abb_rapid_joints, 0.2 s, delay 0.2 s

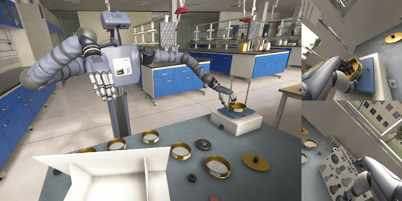R joints 82 50 -55 109 -116 97 -132, 556 -234 402, 0 0 -100, 100 0 0, 96, tips 15 -12 123, 21 106 124, 4 106 125, -13 107 122, -28 104 102. L joints 54 80 -77 93 25 -33 74, 571 539 146, 27 12 -96, -90 -32 -29, 24, tips 15 -27 125, 21 -67 125, 4 -66 125, -13 -67 121, -27 -69 109. Torso joints 722. Base. Camera 1094 -362 574, -80 47 -38, 52 85 -5
T_ROB_R: MoveAbsJ [82.4,50.2,-54.8,108.8,-115.9,96.6,-131.6], vmax, fine, tool0;
T_ROB_R: g_MoveTo 96.0;
T_ROB_R: Set_thumb [14.9,-12.0,123.1];
T_ROB_R: Set_index [21.1,105.6,124.2];
T_ROB_R: Set_middle [3.9,106.3,125.3];
T_ROB_R: Set_ring [-12.6,106.7,121.6];
T_ROB_R: Set_little [-28.2,104.3,102.2];
T_ROB_L: MoveAbsJ [54.0,79.7,-76.8,92.9,24.8,-33.2,73.7], vmax, fine, tool0;
T_ROB_L: g_MoveTo 24.0;
T_ROB_L: Set_thumb [14.8,-27.3,124.7];
T_ROB_L: Set_index [20.8,-66.9,125.0];
T_ROB_L: Set_middle [4.1,-65.8,125.3];
T_ROB_L: Set_ring [-12.6,-67.1,121.4];
T_ROB_L: Set_little [-27.5,-68.9,109.2];
Set_torso [722.0];
Set_base [0.0,0.0,0.0];

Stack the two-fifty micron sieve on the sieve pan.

T_ROB_L: MoveAbsJ [56.3,83.8,-74.8,101.5,28.8,-39.3,71.0], vmax, fine, tool0;
T_ROB_L: g_MoveTo 24.4;
T_ROB_L: Set_thumb [14.8,-27.5,124.7];
T_ROB_L: Set_index [20.8,-65.9,125.0];
T_ROB_L: Set_middle [4.1,-66.7,125.2];
T_ROB_L: Set_ring [-12.6,-67.2,121.4];
T_ROB_L: Set_little [-27.3,-68.6,109.2];
